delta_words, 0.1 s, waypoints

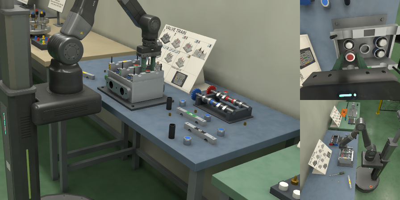R 21 565 1841, 0 100 0, -82 0 -58, 38. Base. Camera 695, 2 36 93, 100 -5 0

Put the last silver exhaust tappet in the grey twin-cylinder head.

R right 1 up 13 cw 1 open 1 B500500500
